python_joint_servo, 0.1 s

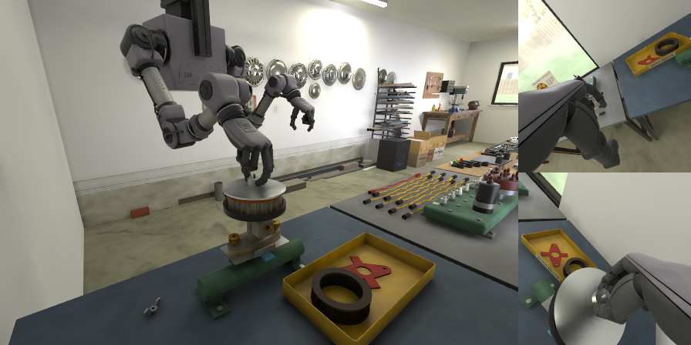R joints 28 -2 93 -3 -83 -1, 612 -265 285, 0 -2 -100, 100 0 0, 24, tips 15 24 125, 22 63 125, 5 62 125, -12 43 55, -28 40 51. L joints 3 0 138 0 -105 0, 410 270 327, 0 0 -100, -100 0 0, 40, tips 15 -9 117, 24 -84 118, 5 -44 74, -11 -40 66, -27 -38 59. Torso joints 668. Base. Camera 972 -667 466, -63 72 -30, 76 65 -1
right.servo_j([0.480, -0.027, 1.622, -0.046, -1.452, -0.011])
right.gripper.move(0.024)
right.move_thumb(0.015, 0.024, 0.125)
right.move_index(0.022, 0.063, 0.125)
right.move_middle(0.005, 0.062, 0.125)
right.move_ring(-0.012, 0.043, 0.055)
right.move_little(-0.028, 0.040, 0.051)
left.servo_j([0.061, 0.000, 2.414, 0.004, -1.832, 0.000])
left.gripper.move(0.040)
left.move_thumb(0.015, -0.009, 0.117)
left.move_index(0.024, -0.084, 0.118)
left.move_middle(0.005, -0.044, 0.074)
left.move_ring(-0.011, -0.040, 0.066)
left.move_little(-0.027, -0.038, 0.059)
torso.move(0.668)
base.move(0.000, 0.000, 0.000)

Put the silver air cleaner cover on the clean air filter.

right.servo_j([0.479, -0.026, 1.616, -0.044, -1.444, -0.011])
right.gripper.move(0.009)
right.move_thumb(0.017, 0.046, 0.118)
right.move_index(0.021, 0.054, 0.122)
right.move_middle(0.005, 0.051, 0.120)
right.move_ring(-0.012, 0.042, 0.056)
right.move_little(-0.027, 0.040, 0.051)
left.servo_j([0.061, -0.001, 2.414, 0.003, -1.832, -0.001])
left.move_thumb(0.016, -0.010, 0.116)
left.move_middle(0.005, -0.043, 0.074)
